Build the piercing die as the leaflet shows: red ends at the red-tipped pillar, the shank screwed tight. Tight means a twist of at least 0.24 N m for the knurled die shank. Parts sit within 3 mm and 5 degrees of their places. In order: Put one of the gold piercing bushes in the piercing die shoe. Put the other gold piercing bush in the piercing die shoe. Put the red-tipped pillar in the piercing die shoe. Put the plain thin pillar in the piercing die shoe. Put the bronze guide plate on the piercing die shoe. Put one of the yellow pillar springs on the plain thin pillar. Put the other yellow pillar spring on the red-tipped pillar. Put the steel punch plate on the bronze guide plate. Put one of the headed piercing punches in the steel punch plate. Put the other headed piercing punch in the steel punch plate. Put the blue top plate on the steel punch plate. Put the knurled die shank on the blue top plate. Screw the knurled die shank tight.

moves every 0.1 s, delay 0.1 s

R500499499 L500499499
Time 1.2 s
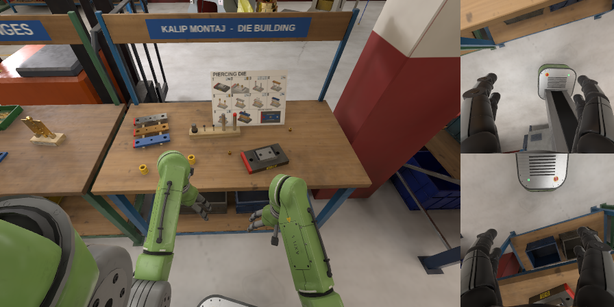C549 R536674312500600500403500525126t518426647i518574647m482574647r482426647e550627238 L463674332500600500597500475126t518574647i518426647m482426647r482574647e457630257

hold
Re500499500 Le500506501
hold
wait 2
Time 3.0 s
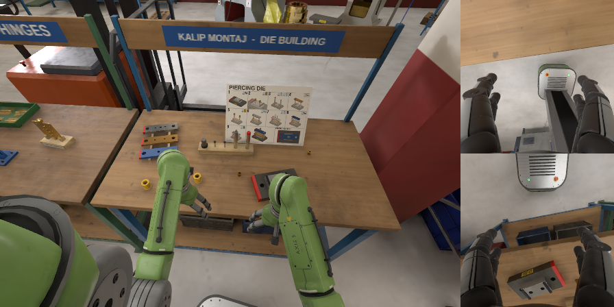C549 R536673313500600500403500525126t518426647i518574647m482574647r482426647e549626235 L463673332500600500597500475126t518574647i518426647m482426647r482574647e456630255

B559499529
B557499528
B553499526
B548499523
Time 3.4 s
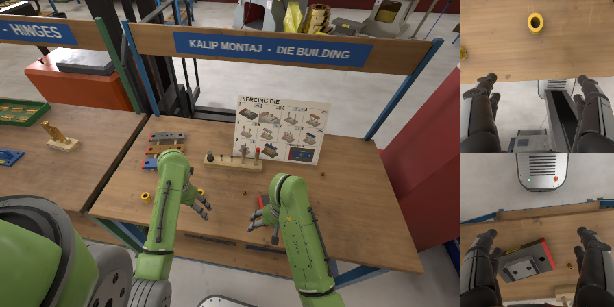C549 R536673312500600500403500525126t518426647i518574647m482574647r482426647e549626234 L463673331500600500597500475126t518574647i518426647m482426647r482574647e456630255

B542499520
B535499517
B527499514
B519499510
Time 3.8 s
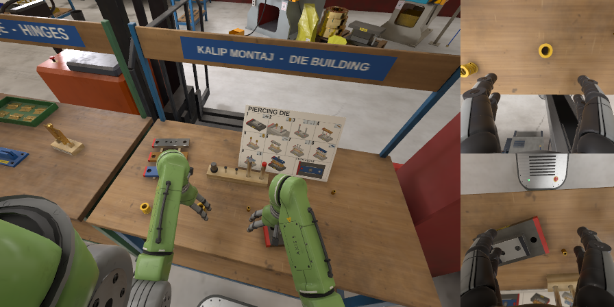C549 R536673311500600500403500525126t518426647i518574647m482574647r482426647e550625235 L463673331500600500597500475126t518574647i518426647m482426647r482574647e456630255

B510499505
hold
L500499497
hold
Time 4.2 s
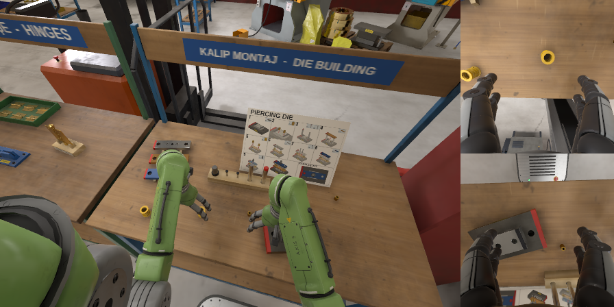C549 R536673311500600500403500525126t518426647i518574647m482574647r482426647e550625237 L463673331500600500597500475126t518574647i518426647m482426647r482574647e456630256

hold
hold
hold
hold
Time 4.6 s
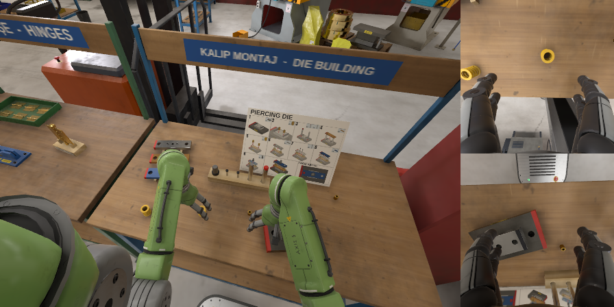C549 R536673312500600500403500525126t518426647i518574647m482574647r482426647e550626239 L463673332500600500597500475126t518574647i518426647m482426647r482574647e457630258

hold
hold
hold
hold
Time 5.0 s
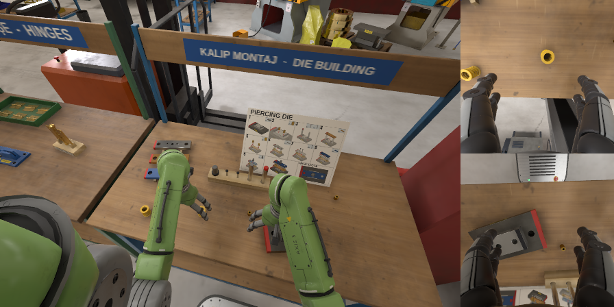C549 R536673312500600500403500525126t518426647i518574647m482574647r482426647e550626238 L463673332500600500597500475126t518574647i518426647m482426647r482574647e457630257

hold
hold
hold
hold
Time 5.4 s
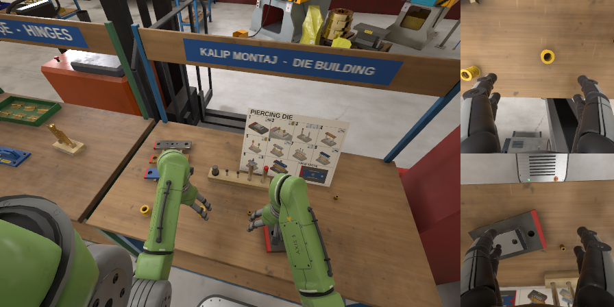C549 R536673312500600500403500525126t518426647i518574647m482574647r482426647e550626238 L463673332500600500597500475126t518574647i518426647m482426647r482574647e457630257

R508497499500503500500t500503500i500498500m500498500r500502500 L507500499500503500500t500497500i500503500m500503500r500497500
R517495500500506500500t500508500i500492500m500492500r500508500 L514501500500507500500t500492500i500509500m500509500r500491500
R524494502501509500500t500512500i500488500m500488500r500512500 L519502501500511500500t500488500i500512500m500512500r500488500
R526494502501512500500t500511500i500489500m500489500r500511500 L520502501500513500500t500489500i500511500m500511500r500489500
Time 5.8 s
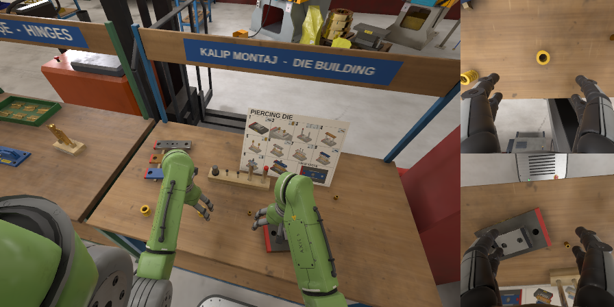C549 R541672313500600500405500530121t518432647i518568647m482568647r482432647e551625238 L467673332500600500595500469120t518568647i518432647m482432647r482568647e457630258

R527493502500513500500t500508500i500489500m500489500r500511500 L521502501499514500500t500492500i500511500m500511500r500489500
R527493502500513499500t500506500i500489500m500489500r500511500 L521502502499514500500t500494500i500511500m500511500r500489500
R527493502501513499500t500504500i500489500m500489500r500511500 L520502502499514500500t500495500i500511500m500511500r500489500
R526493502501513499500t500505500i500489500m500489500r500511500 L519502502500514500500t500495500i500511500m500511500r500489500
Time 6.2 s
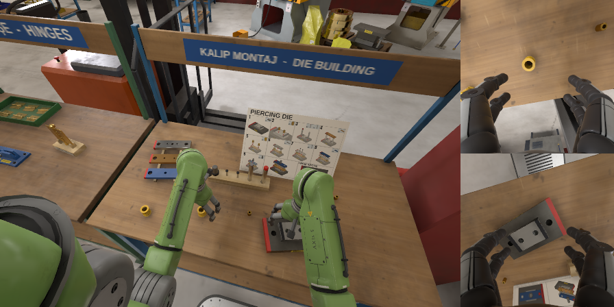C549 R552669314500600500412500547095t518443647i518554647m482554647r482446647e552625239 L475675333499600499587500450095t518557647i518446647m482446647r482554647e458631261

R526492502501513499500t500507500i500489500m500489500r500511500 L520502501500514500500t500493500i500511500m500511500r500489500
R527492502501513499500t500508500i500489500m500489500r500511500 L521502502500514500500t500492500i500511500m500511500r500489500
R527493502501513499500t500509500i500489500m500489500r500511500 L521502502499514500500t500491500i500512500m500512500r500488500
R527493502500513499500t500509500i500488500m500488500r500512500 L520502502499514500500t500491500i500512500m500512500r500488500
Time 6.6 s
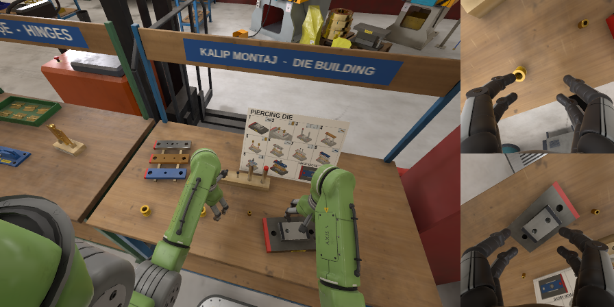C549 R563666315501600502423499563075t518451647i518542647m482542647r482458647e553624240 L484676334498600498575500434074t518549647i518459647m482459647r482541647e460631264

R527493502500513499500t500509500i500488500m500488500r500512500 L520502502499514500500t500491500i500512500m500512500r500488500
R526493502501513499500t500508500i500488500m500488500r500512500e503498505 L521502502500514501500t500492500i500512500m500512500r500488500e508505510
R526493502501513498500t500511500i500494500m500494500r500506500e505495507 L521502503500514501500t500489500i500505500m500505500r500495500
R526493501500512498500t500512499i500494499m500494499r500506499 L521502502499514500500t500488500i500506500m500506500r500494500
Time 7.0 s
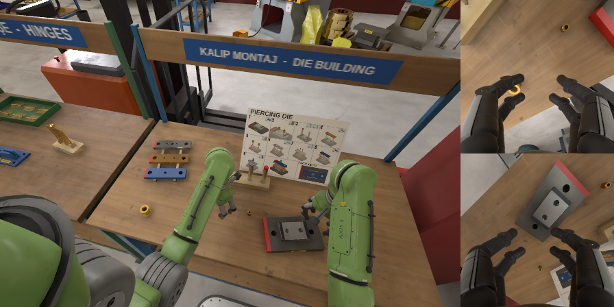C549 R574663317502600503436499577050t518462647i518528647m482528647r482472647e555622243 L492676335496600498560501420050t518538647i518472647m482472647r482528647e462631268

R526492502501513499500t500512500i500496500m500496500r500504500 L521501502499514500500t500488500
R526493502501513499500t500503499i500492498m500492498r500508498 L521502502500515501500t500497499i500508498m500508498r500492498
R527493502501513498500t500510497i500481494m500481494r500519494 L520502503500514501500t500490497i500519494m500519494r500481494
R527493502501513498500t500504500i500499500m500499500r500501500 L521502503500514500500t500498500i500501500m500501500r500499500
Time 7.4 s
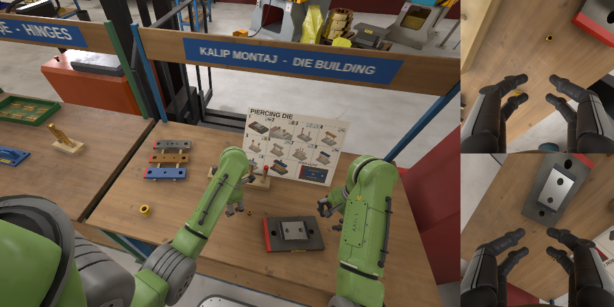C549 R586660318504600503451500587033t518473646i518521646m482521646r482479646e558621246 L501677337494600497541500409032t518527647i518479646m482479646r482521646e466631273

R526493502500513499500t500507499i500494499m500494499r500506499 L521502502500514501500t500491498i500507498m500507498r500493498
R526493502500513499500t500499502i500510503m500510503r500490503 L521502502500514501500t500501501i500490503m500490503r500510503
R526492502501513498500 L521503503500515501500
R526493502501513498500t500498501 L520506503500516501500
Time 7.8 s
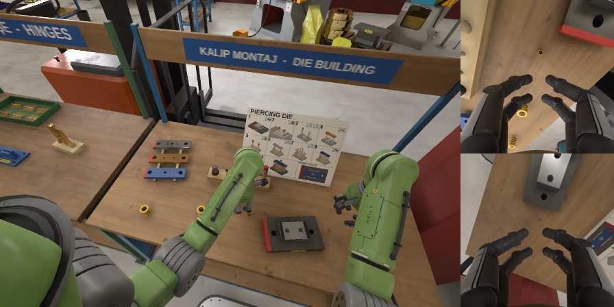C549 R597658319506600502469500595024t518478646i518518646m482518646r482482646e561619251 L510679338492600498522500403022t518521645i518482645m482482645r482518645e471631276

R526493502500513498500 L515511502500516501500
R526492502500513498500i500501500m500501500r500499500 L509515502500514501500i500499500m500499500r500501500
R526492502500512498500 L504514501500509500500
R525492502501512498500 L501510500
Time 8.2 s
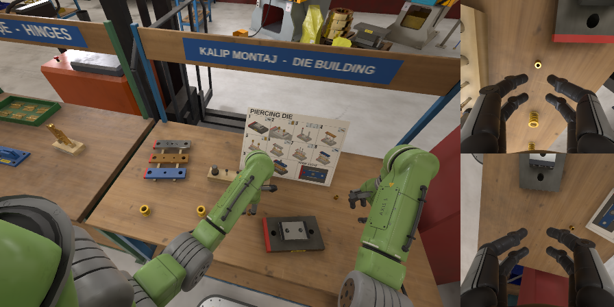C549 R608655320508600501487500599030t518477647i518523646m482523646r482477646e566618255 L516684339489599500501500400030t518523646i518477647m482477647r482523647e475632279

R521494502501510498500 L499506499
R516495501500508499500
R509497500
hold
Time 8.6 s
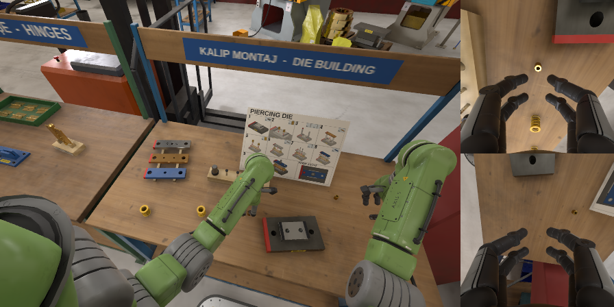C549 R617653321509600500500500600030t518477647i518523646m482523646r482477646e571616260 L516686339490600500500500400030t518523646i518477647m482477647r482523647e475634279

hold
hold
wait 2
R498498499 L498499499
R497498498
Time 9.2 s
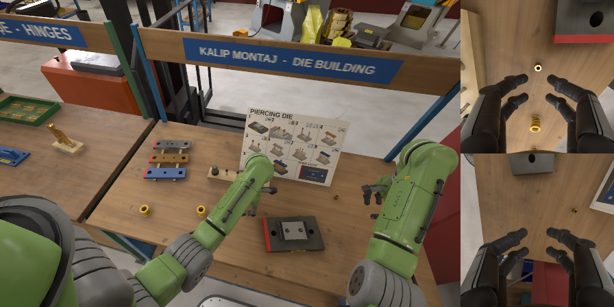C549 R617653321510600500500500600030t518477647i518523646m482523646r482477646e571616260 L516686339490600500500500400030t518523646i518477647m482477647r482523647e475634279

hold
R499499499 L499499498
hold
hold
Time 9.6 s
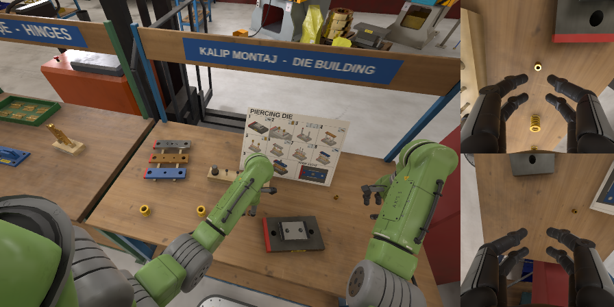C549 R617653321510600500500500600030t518477647i518523646m482523646r482477646e571616260 L516686339490600500500500400030t518523646i518477647m482477647r482523647e475634279

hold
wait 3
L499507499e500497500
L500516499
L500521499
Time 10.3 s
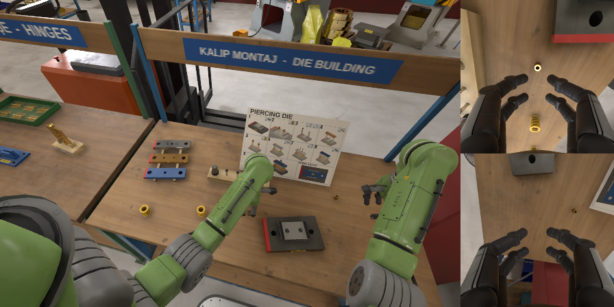C549 R617653321510600500500500600030t518477647i518523646m482523646r482477646e571616260 L516687339490599500500500400030t518523646i518477647m482477647r482523647e475634278

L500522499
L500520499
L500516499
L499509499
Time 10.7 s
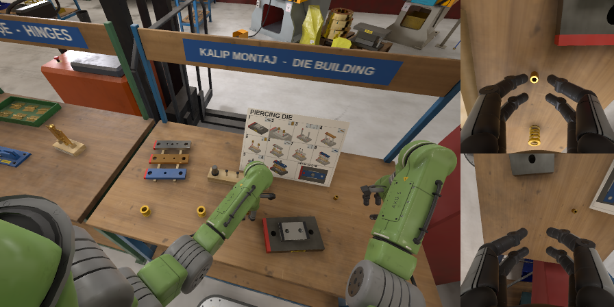C549 R617653321510600500500500600030t518477647i518523646m482523646r482477646e571616260 L516697339490599500500500400030t518523646i518477647m482477647r482523647e475636278

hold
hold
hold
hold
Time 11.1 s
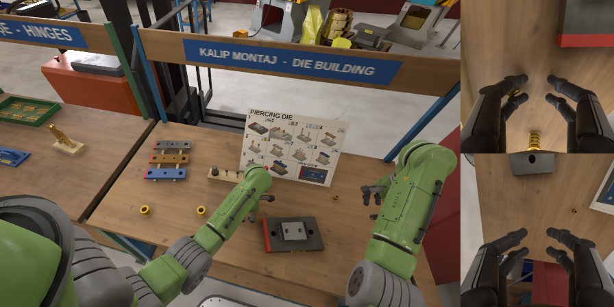C549 R617653321510600500500500600030t518477647i518523646m482523646r482477646e571616260 L516699339490599500500500400030t518523646i518477647m482477646r482523647e475636278

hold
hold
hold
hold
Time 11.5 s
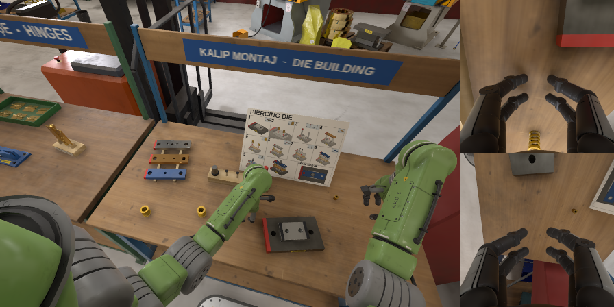C549 R617653321510600500500500600030t518477647i518523646m482523646r482477646e571616260 L516699339490600500500500400030t518523646i518477647m482477646r482523647e474636278

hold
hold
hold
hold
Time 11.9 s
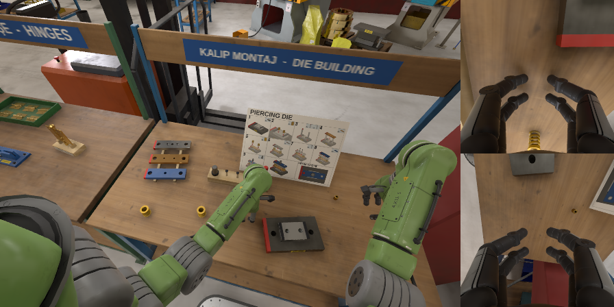C549 R617653321510600500500500600030t518477647i518523646m482523646r482477646e571616260 L516699339490600500500500400030t518523646i518477647m482477646r482523647e475636278

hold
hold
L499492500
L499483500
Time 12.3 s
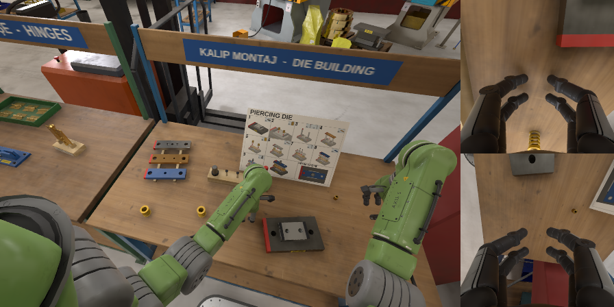C549 R617653321510600500500500600030t518477647i518523646m482523646r482477646e571616260 L516699339490600500500500400030t518523646i518477647m482477646r482523647e475636278

L498476505
L495473510
L492472520
L489475528
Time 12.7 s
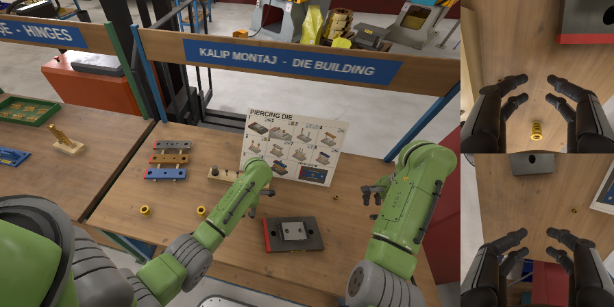C549 R617653321510600500500500600030t518477647i518523646m482523646r482477646e571616260 L515691341490600500500500400030t518523646i518477647m482477646r482523647e475634280

L490486526
L492497518
L496505508
L498507502
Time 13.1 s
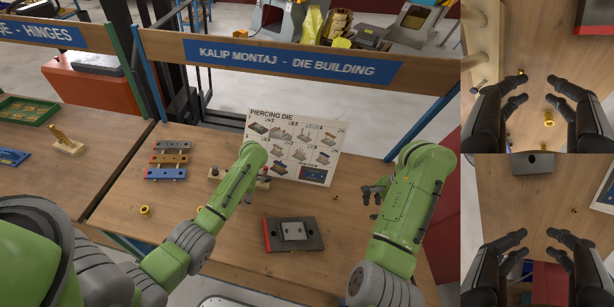C549 R617654321510600500500500600030t518477647i518523646m482523646r482477646e571616260 L512685351490600500500500400030t518523646i518477647m482477646r482523647e477630286

L499505499
hold
hold
hold
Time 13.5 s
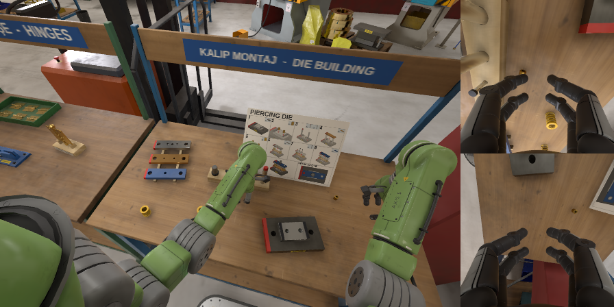C549 R617653321510600500500500600030t518477647i518523646m482523646r482477646e571616260 L512687352490599500500500400030t518523646i518477647m482477646r482523647e477631287

hold
hold
hold
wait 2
L501502502501503498500t500499500i500502500m500502500r500498500
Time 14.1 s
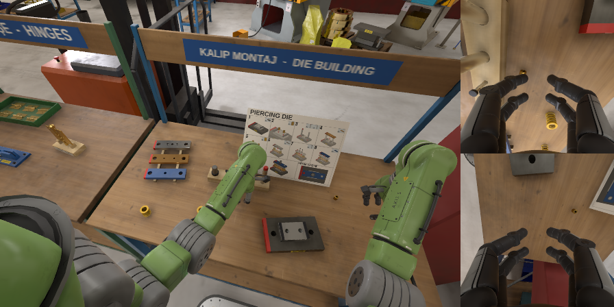C549 R617653321510600500500500600030t518477647i518523646m482523646r482477646e571616260 L512687352490600500500500400030t518523646i518477647m482477646r482523647e477631287

L502505505502506496500t500498500i500504499m500504499r500496499
L503507508503507494500t500491498i500514496m500514496r500486496
L503507508503507494500t500499500i500501500m500501500r500499500
L503506508503507494500t500494498i500509497m500509497r500491497
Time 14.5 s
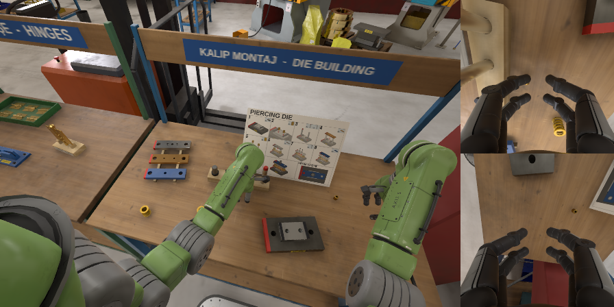C549 R617653321510600500500500600030t518477647i518523646m482523646r482477646e571616260 L513689355496600503492503400018t518518645i518484645m482485645r482515645e476632287

L502506507502507494500t500502501i500494502m500494502r500506502
L502506507502506494500
L502505506502506494500i500494502m500494502r500506502
L501503504502503496500
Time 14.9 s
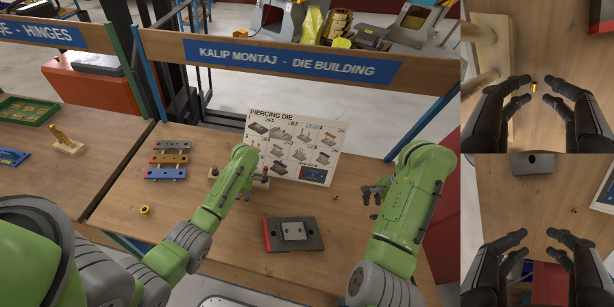C549 R617653321510600500500500600030t518477647i518523646m482523646r482477646e571616260 L515692358505600506483507402021t518519646i518481646m482481646r482519646e474633287

hold
hold
hold
hold
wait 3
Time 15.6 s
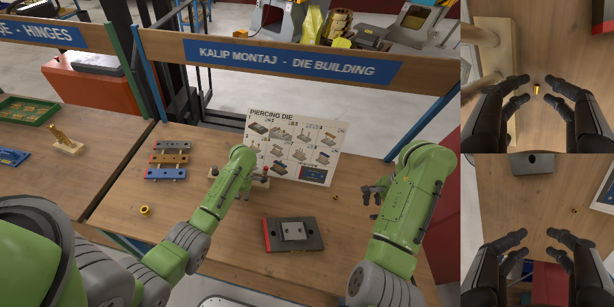C549 R617653321510600500500500600030t518477647i518523646m482523646r482477646e571616260 L515692359507599507482508402023t518519646i518480646m482480646r482520646e474634287

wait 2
L500506499500502500500
L500512499500504500500
L500515499
L499513500
L499512499
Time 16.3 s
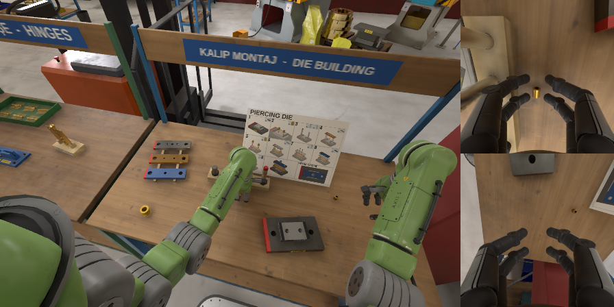C549 R617653321510600500500500600030t518477647i518523646m482523646r482477646e571616260 L516697359507600507478508403023t518519646i518480646m482480646r482520646e474635287

L499510499
L499506499
hold
Lm500499501
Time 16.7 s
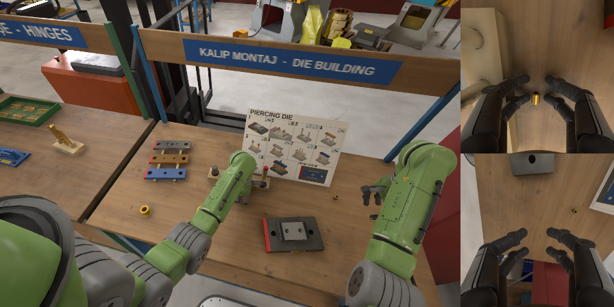C549 R617653321510600500500500600030t518477647i518523646m482523646r482477646e571616260 L516701359507600507478508403023t518519646i518480646m482481646r482519646e474635287

Lr500501501
hold
hold
Lm500499500r500501501
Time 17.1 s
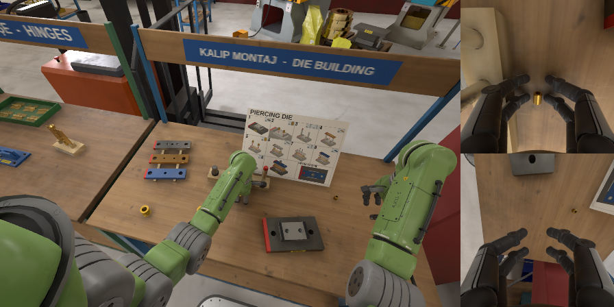C549 R617653321510600500500500600030t518477647i518523646m482523646r482477646e571616260 L516701359507600507478508403023t518519646i518480646m482480647r482519646e474635287

Lr500502501
Lt500498500i500502500m500503500r500499501
Lt500496501i500504501m500505500r500496501
Lm500505500
Lt500495500i500505500m500506500r500495500
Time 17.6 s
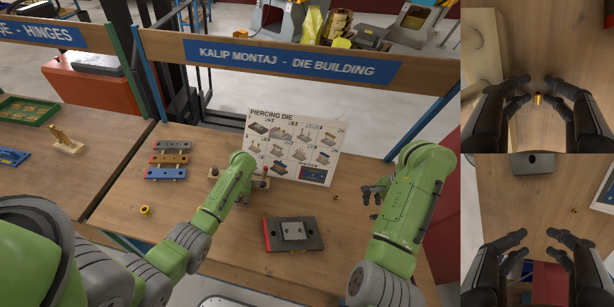C549 R617653321510600500500500600030t518477647i518523646m482523646r482477646e571616260 L516701359507600507478508403018t518517647i518482647m482483647r482518647e474635287

Lt500494500i500506500m500506500r500495500
Lt500494500i500506500m500506500r500495500
Lt500495500i500506500m500501499r500501500
Lt500494500i500506500m500500499r500501500
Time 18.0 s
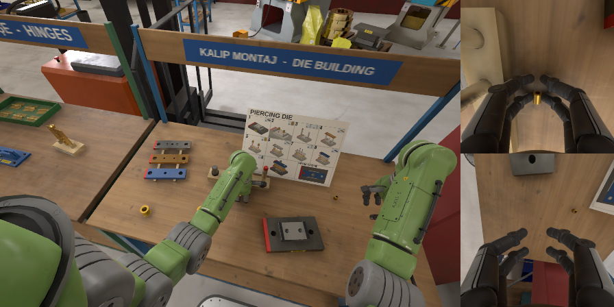C549 R617653321510600500500500600030t518477647i518523646m482523646r482477646e571616260 L516701359507600507478508403006t518510647i518488647m482487648r482515647e474635287

Lt500494500i500506500
Lt500498499i500503498m500505498r500497499
Lt500497497i500507496m500511496r500492497
Lt500498497i500505496m500509497r500493498
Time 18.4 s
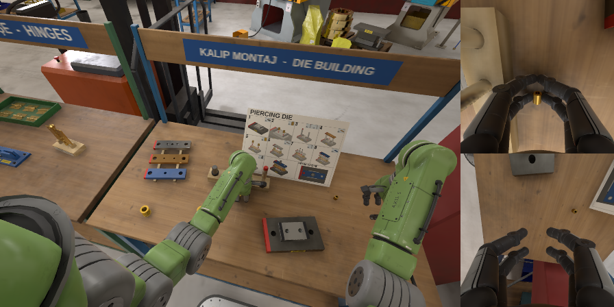C549 R617653321510600500500500600030t518477647i518523646m482523646r482477646e571616260 L515701359507600507478508403000t518506647i518493647m482487647r482515646e474635287

Lt500498499i500503498m500507498r500494499
hold
Li500503499
L499499499
L500493499499499498500
L499486499499497496500
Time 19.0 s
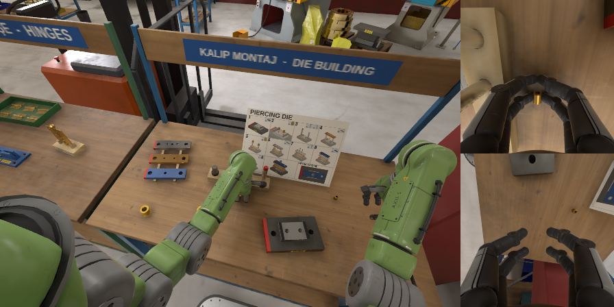C549 R617653321510600500500500600030t518477647i518523646m482523646r482477646e571616260 L515700359507600507478508403000t518506646i518493646m482488647r482515647e474635287

L498483499497491488500
L497486497495485479500
L496489494495481473500
L496492491496480470500
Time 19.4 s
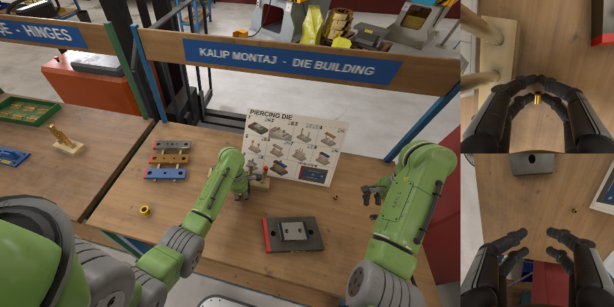C549 R617654321509600500500500600030t518477647i518523646m482523646r482477646e571616259 L516695358527596504495506400000t518506646i518493646m482488647r482515647e469636285

L497495488499479469500
L498497485502479469500
L498498483505479470500
L498498483509479471500
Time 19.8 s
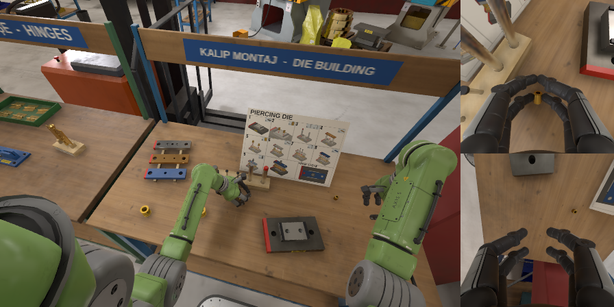C549 R617653321510600500500500600030t518477647i518523646m482523646r482477646e571616260 L516692354562576518526501404000t518506646i518493646m482488647r482515647e460641270

L499500483512478471500
L499502484515477472500
L498506486516479476500
L496509489515481480500
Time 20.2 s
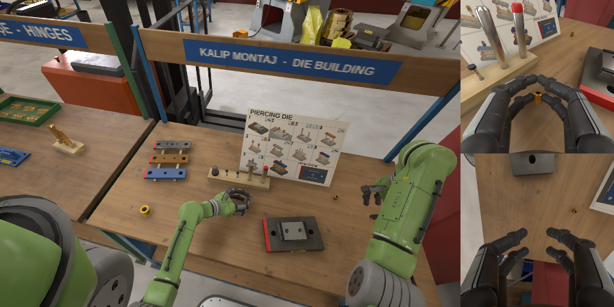C549 R617653321510600500500500600030t518477647i518523646m482523646r482477646e571616260 L517691349576542549554500416000t518506646i518493646m482488647r482515647e455645247

L496511494511486486500
L497512497506491493500
L499511499503496497500
L499510499t500499499i500503499m500506498r500494498
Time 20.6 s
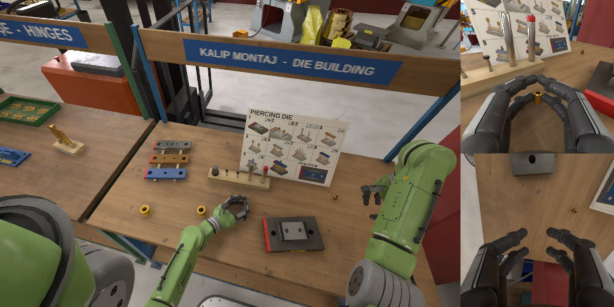C549 R617653321510600500500500600030t518477647i518523646m482523646r482477646e571616260 L515695347571523566568500427000t518506646i518493646m482488647r482515647e452646239

L499506498t500502500i500499500m500503499r500497499
Lt500509500i500492500m500496499r500502499
Lt500513501i500487501m500492500r500505500
L500500499i500488501m500492500r500505500
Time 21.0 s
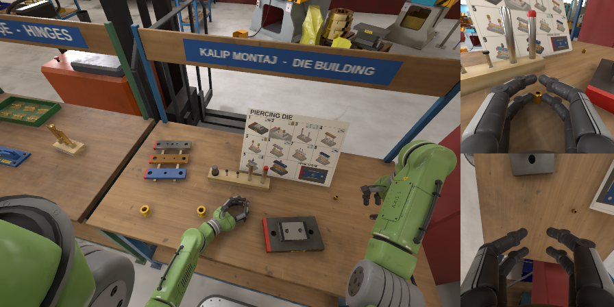C549 R617653321510600500500500600030t518477647i518523646m482523646r482477646e571616260 L515697347571522567568500427005t518511646i518490646m482486646r482516647e452647240

Lr500504500
hold
Lt500501500
Lt500502500i500498500m500499500r500502500
Lt500503500i500497500m500498500r500502500
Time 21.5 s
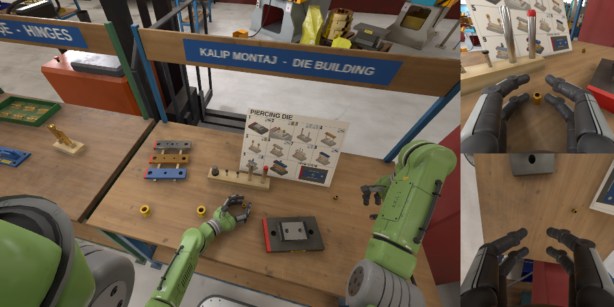C549 R617653321510600500500500600030t518477647i518523646m482523646r482477646e571616260 L515697347571522567568500427026t518521647i518479647m482479647r482521647e452647240

Lr500502500
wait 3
L500492500498502502500
R499499499 L501485500495504505500
L502483502491509512500
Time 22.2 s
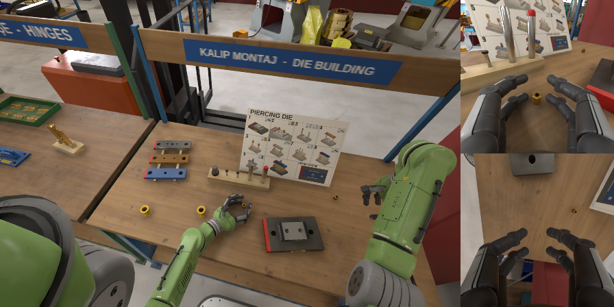C549 R617653321510600500500500600030t518477647i518523646m482523646r482477646e571616260 L515696347572523566567500426030t518523647i518477647m482477647r482523647e452647239

L502486503486512518500
L501487504483514523500
L500489504482515527500
L499490504483517530500
